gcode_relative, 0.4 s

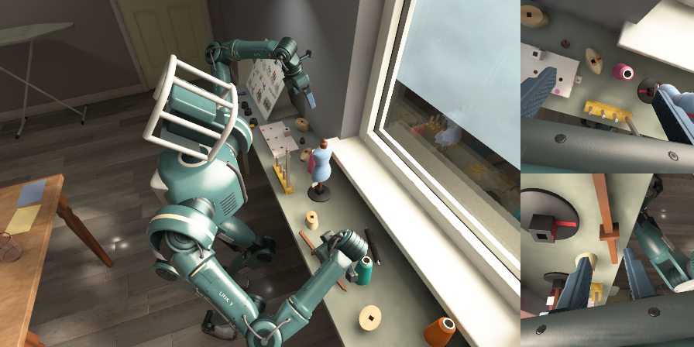R 420 -72 89, -31 45 -84, -71 -70 -11, 37. L 305 404 334, 29 19 -94, 56 -83 1, 110. Base. Camera 391 -597 941, -20 68 -71, 98 20 -8

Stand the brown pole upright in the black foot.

T1 G91 G1 X-1.1 Y0.1 Z-14.0 A-2.7 B5.4 C-2.4 S36.7
